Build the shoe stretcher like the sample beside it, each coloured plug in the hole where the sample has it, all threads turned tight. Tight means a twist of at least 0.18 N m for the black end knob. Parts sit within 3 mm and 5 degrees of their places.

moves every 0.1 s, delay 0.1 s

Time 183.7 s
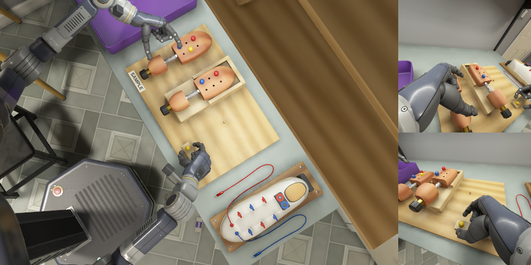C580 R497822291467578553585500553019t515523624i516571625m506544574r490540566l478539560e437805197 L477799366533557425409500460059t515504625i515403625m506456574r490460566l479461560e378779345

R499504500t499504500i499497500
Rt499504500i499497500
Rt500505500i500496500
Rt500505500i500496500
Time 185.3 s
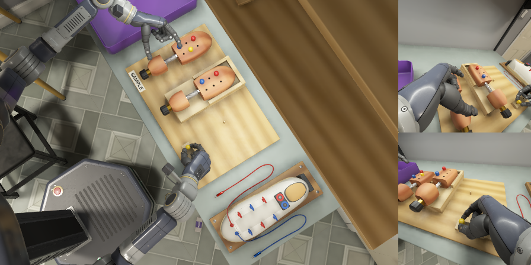C580 R497821291467578553585500553002t515535624i516561625m507544569r490540562l479539556e437805197 L477799366533557425409500460059t515504625i515403625m506456574r490460566l479461560e378779345

R500498499
Rm500500497r500501497l500501498
hold
Rm500500497r500501498l500501498
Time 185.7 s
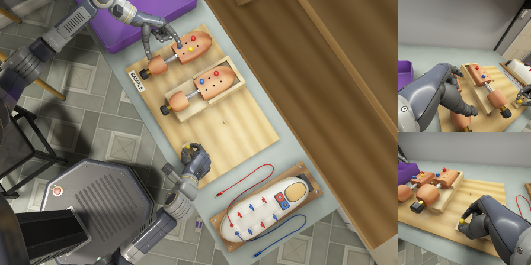C580 R497820291467578553585500553002t515535624i516561625m507544566r490540558l478540553e438804197 L477799366533557425409500460059t515504625i515403625m506456574r490460566l479461560e378779345

hold
R500498501
R502495504m500501499r500501499l500501499
R505490511500502500500e522498498
R508484519500503500500
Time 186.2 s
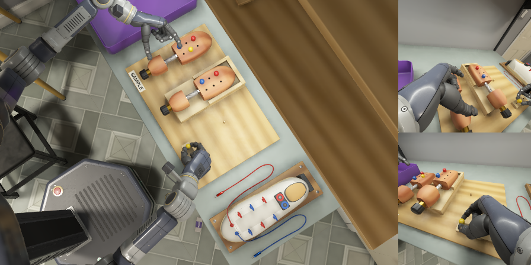C580 R497819292467578553585500553002t515535624i516561625m507544563r490541557l478541552e439804197 L477799366533557425409500460059t515504625i515403625m506456574r490460566l479461560e378779345

R512481527500503500500r500502499
R515480535501504500500
R517480540501505500500
R518481544501505500500t502512496i502488496
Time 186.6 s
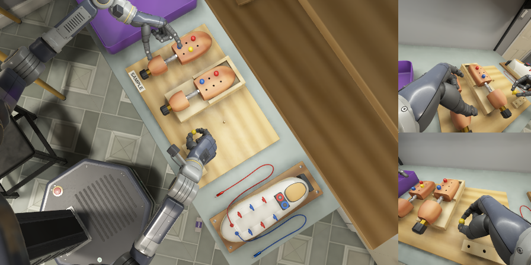C580 R502811304470578555588500548003t515535624i516561625m507545563r490543556l478542551e457801200 L477799366533557425409500460059t515504625i515403625m506456574r490460566l479461560e378779345

R519484546501505499500t502515495i502486495
R519487546501505499500t502517494i502483494
R518492543501505499500t502519493i503481493
R516498538501504500500t503521492i504479492
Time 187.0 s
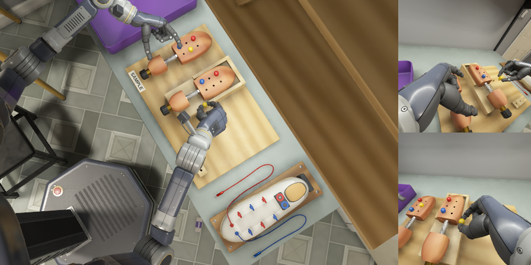C580 R511805325474578557591499542002t516536624i516561625m507545563r490543555l478542551e473791214 L477799366533557425409500460059t515504625i515403625m506456574r490460566l479461560e378779345

R513502528500503500500t503523491i504478491
R508503517500503499500
R504503507e503494507
R501502501t502519493i503482493
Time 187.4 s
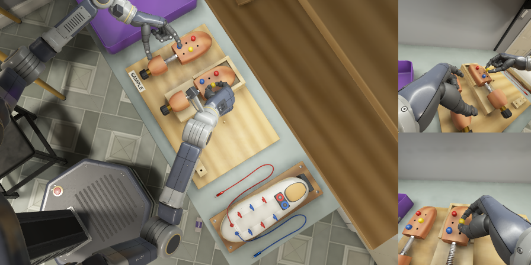C580 R517805339477578559593499537002t516536624i516560625m507545563r490543555l478542551e478784226 L477799366533557425409500460059t515504625i515403625m506456574r490460566l479461560e377779345

Rt502512496i502489496
Rt501509497i501491497
hold
hold
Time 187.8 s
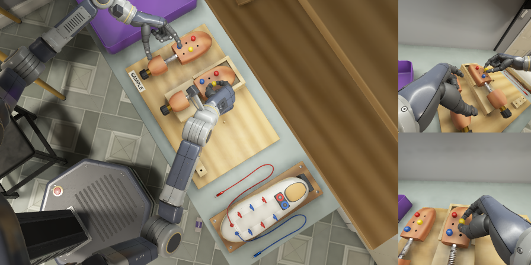C580 R517805340478578559593499537002t516536624i515561625m507545563r490543555l478542551e478783226 L477799366533557425409500460059t515504625i515403625m506456574r490460566l479461560e377779345

R500500498501500499500
R500502498501500498500
R500503498
R500504498
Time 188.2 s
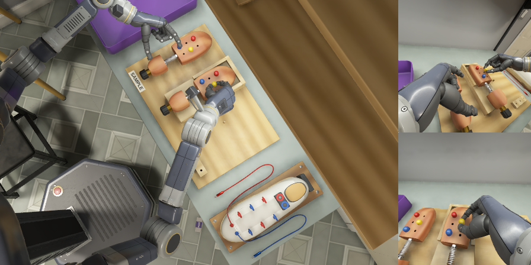C580 R517806339479578560593497537003t516535624i515561625m507545563r490543555l478542551e478784225 L477799366533557425408500460059t515504625i515403625m506456574r490460566l479461560e377779345

R500504498
R500505498
R500507497t501511497i502489497
R499507497t501513496i502487496
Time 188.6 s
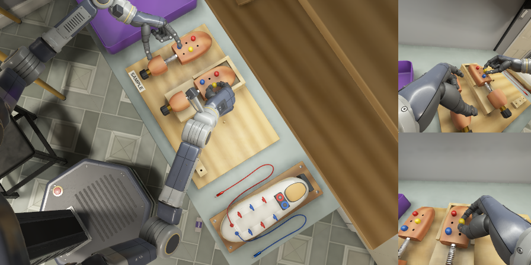C580 R517808339479577560593496537003t516535624i515561625m507545563r490543555l478542551e477785225 L477799366533557425408500460059t515504625i515403625m506456574r490460566l479461560e378779345

R499508497500500500500t501516495i503484495
R499508498t500517493i503482493
Rt500519493i504480492
Rt499522491i503477490
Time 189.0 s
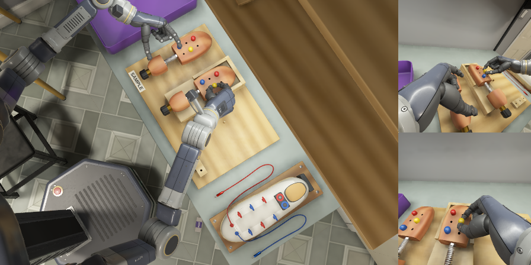C580 R517809339480577561593495537002t518536624i516561625m507545563r490543555l478542551e477785224 L477799366533557425408500460059t515504625i515403625m506456574r490460566l479461560e378779345

hold
hold
R499502499t499511496i502489496
R499497500t501500500i501500500
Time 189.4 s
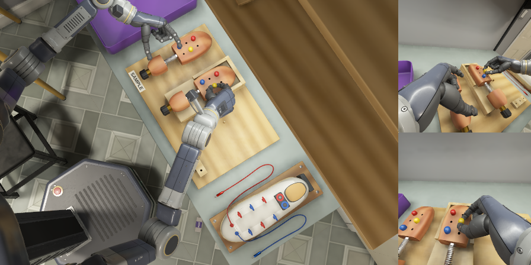C580 R517809339480577560593496537001t518536624i516560625m507545563r490543555l478542551e477785224 L477799366533557425408500460059t515504625i515403625m506456574r490460566l479461560e378779345

R499492500t500499500i500502500
R499488499t500498500i500503500
R500487499499499498500t500497500i500503500
R499489499496499494500t499495500i500502500m500500502r500499502l500499501
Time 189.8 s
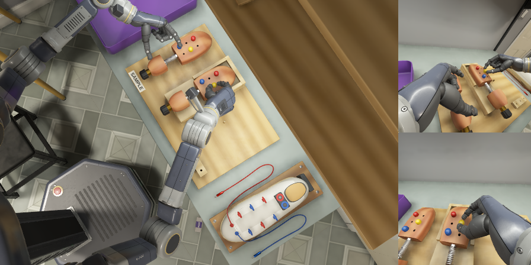C580 R517806339480578560593496537005t518534624i516563625m507545563r490543555l478542551e477785225 L477799366533557425409500460059t515504625i515403625m506456574r490460566l479461560e378779345

R498488500491497486500t498495500m500499506r500498504l501498503
R497487501486495479500r500496505l501498506
R497488502482494474500t498498500i499501500r500498506l500500504e510483513
R496491503481493473500m500500502r500499504l500500503
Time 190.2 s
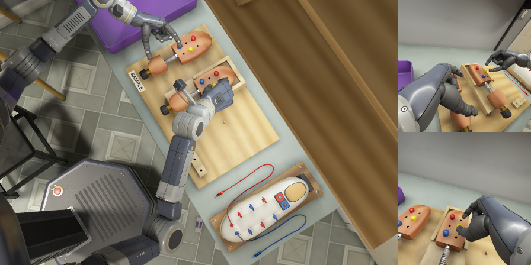C580 R517801339497589545588481544011t517529624i516565625m507544568r490540560l478539555e480782228 L477799366533557425409500460059t515504625i515403625m506456574r490460566l479461560e377779345

R498494502486495479500m500500502l500500502
R498498500491497487500r500500502
R499499499496499493500m499500502r500500502l500500502
Rm499500502r500500502
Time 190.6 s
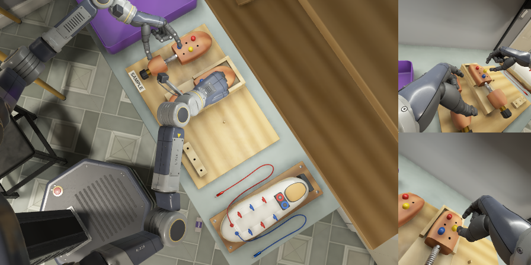C580 R517799340521594528577467555012t516528624i515566625m507544570r490540564l478540558e482776233 L477799366533557425409500460059t515504625i515403625m506456574r490460566l479461560e378779345

Rm500500502r500500502l501500501
Rm500500502l501499501
Rm500500502
Rm500500502
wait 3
Rt504501500i500504501m500500502
Rt526512498i499521501m499500514r500500505l500500501
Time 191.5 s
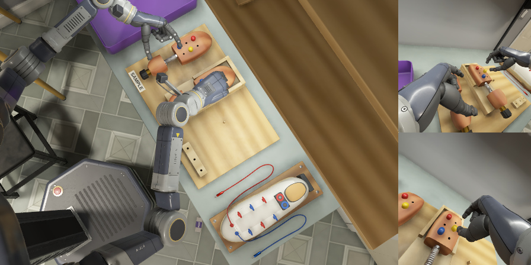C580 R517799340522594528577466555012t516528624i515566625m507543574r490540566l479539560e482776233 L477799366533557425409500460059t515504625i515403625m506456574r490460566l479461560e378779345

Rt546532485i500549492m497528545r498510535l500500514
Rt546550469i505562479m496581544r493552553l492522540
Rt521558457i510550476m497601515r492596530l481564537
Rt494548462i509529479m501577487r495588501l480578513
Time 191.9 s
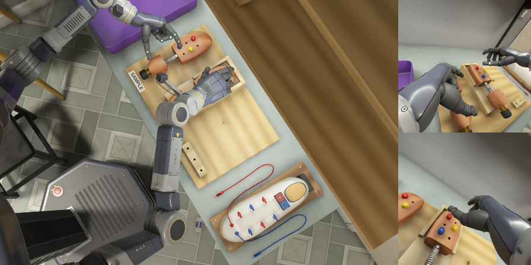C580 R517799340522594528577466555028t568566604i517623614m503594627r486567615l477547590e482776233 L477799366533557425409500460059t515504625i515403625m506456574r490460566l479461560e378779345

Rt491526478i507512489m502534482r499551482l485559488
Rt495507494i502501499m502508494r500513491l495523485
Rt500492506i495478518m500479513r500494504l498504495
Rt493478513i491445529m499430515r502457516l502482510
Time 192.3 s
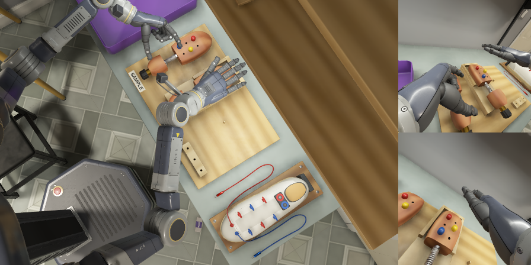C580 R517799340522594528577466555028t561601576i525640601m504647608r483638605l457618590e482776233 L477799366533557425409500460059t515504625i515403625m506456574r490460566l479461560e378779345

Rt481466512i493425523m501403481r505415497l513440509
Rt469458502i498431507m502424454r506416461l519426483
Rt471464493m503466454r505449451l515444462
Rt481477494i501485497l510479462
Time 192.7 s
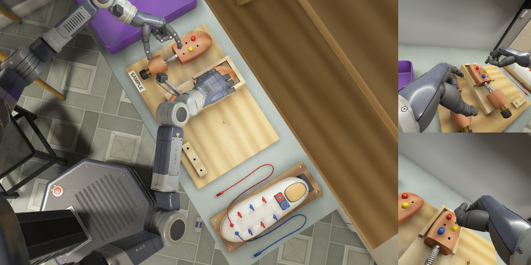C580 R517799340522594528577466555000t537562587i517559627m505546587r489545590l471547589e482776233 L477799366533557425409500460059t515504625i515403625m506456574r490460566l479461560e378779345

Rt491490496i500497499m500499493
Rt496496498i500495499m500500498r500500494l501500493
R499502499t497498498r500500495
R498506499
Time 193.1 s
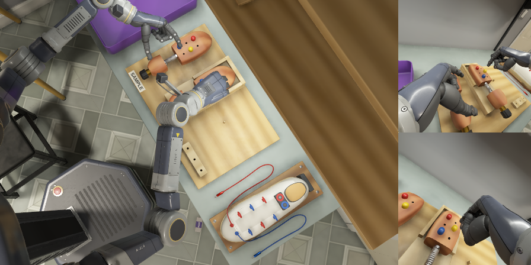C580 R517799340522594528577466555000t523545581i517549625m506544575r490540569l477538560e482776233 L477799366533557425408500460059t515504625i515403625m506456574r490460566l479461560e378779345

R498509499i500499500
R499510499i500501500
R499510498
R500509497
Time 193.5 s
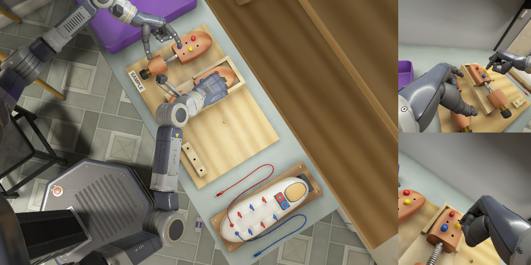C580 R517804340522594528577466555000t521544580i517546624m506544575r490540566l478539560e481778232 L477799366533557425409500460059t515504625i515403625m506456574r490460566l479461560e378779345

R500509496
R499512496
R499517496499500501500i500501500
R500521496
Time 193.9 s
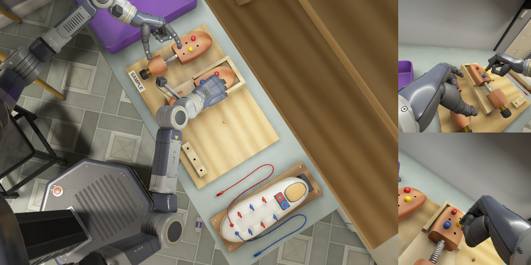C580 R517806339522593529576465554000t521544580i518546624m506544575r490540566l478539560e480779231 L477799366533557425408500460059t515504625i515403625m506456574r490460566l479461560e378779345

R500527495
R500533495
R500536495i499501500
R501537495
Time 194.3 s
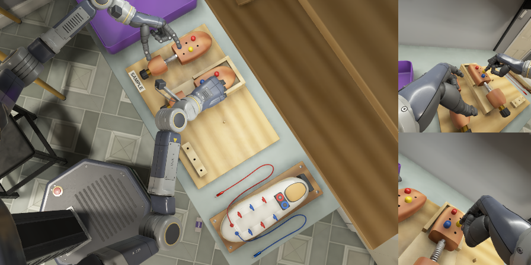C580 R516806339524592532575462554000t521544580i517547624m506544575r490540566l478539560e479780231 L477798365533557425408501460059t515504625i515403625m506456574r490460566l479461560e378779345

R502535495i499501500
R502531496e500501500
R503522498i500501500
R503509499
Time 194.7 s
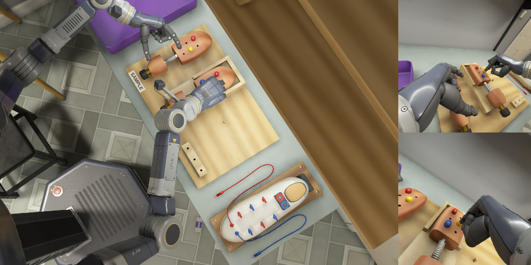C580 R516806339523592532575462554000t521544580i517549625m506544575r490540566l478539560e479780230 L477799366533557425409501460059t515504625i515403625m506456574r490460566l479461560e378779345

R501498501
R498489502
R490485503i499502501
R480488504i500501500
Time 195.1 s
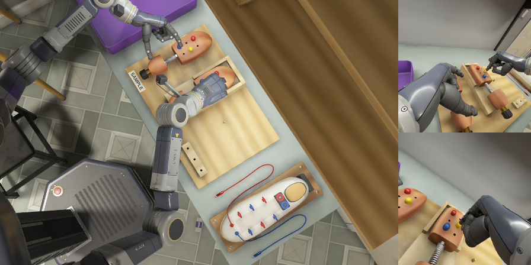C580 R516804340521594528577467555000t521544580i518546624m506544575r490540566l478539560e480778232 L478799367533557425408500460059t515504625i515403625m506456574r490460566l479461560e378779345

R478495504i500502501
R482498505i500501500
R489500503i500500501
hold
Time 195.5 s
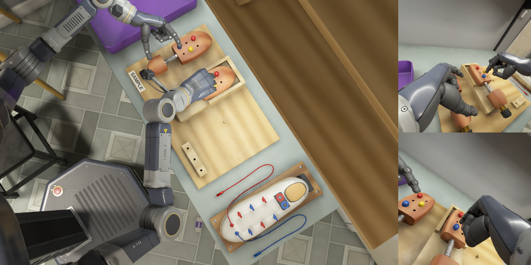C580 R508802343521594528577467555000t521544580i517548624m506544575r490540566l478539560e478778235 L477799366533557425409500460059t515504625i515403625m506456574r490460566l479461560e377779345

hold
hold
hold
R500503498
R501506498
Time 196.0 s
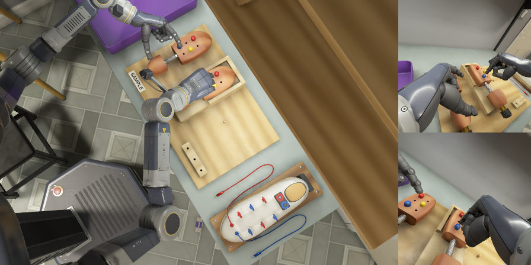C580 R507802343521594528577467555000t521544580i518547624m506544575r490540566l478539560e478778236 L477799366533557425408500460059t515504625i515403625m506456574r490460566l479461560e377779345

R501507498
R500507499
R498508499e501499500
R498510498
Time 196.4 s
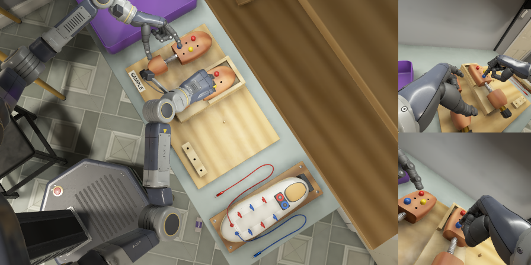C580 R508805343521594528577467555000t521544580i518547624m506544575r490540566l478539560e477779235 L477799366533557425409500460059t515504625i515403625m506456574r490460566l479461560e377779345

R499515497
R499520497
R499524496
R499529495i499500500
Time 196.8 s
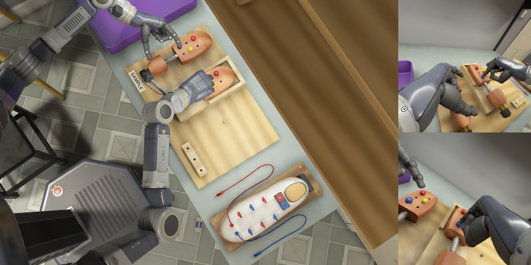C580 R507806343522593529576465554000t521544580i517548625m506544575r490540566l478539560e477779235 L477799366533557425408500460059t515504625i515403625m506456574r490460566l479461560e378779345

R500533495
R501536494
Ri500497499
R502534496i501495498
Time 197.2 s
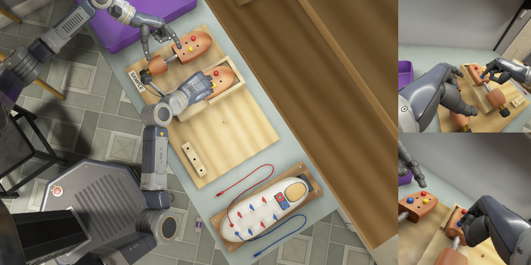C580 R506806343524592532575462554000t521544580i517552626m506544575r490540566l478539560e477780234 L477798365533557425408501460059t515504625i515403625m506456574r490460566l479461560e378779345

R503525497
R503515498i500495499
R503503500i501494498
R504492501i501494498
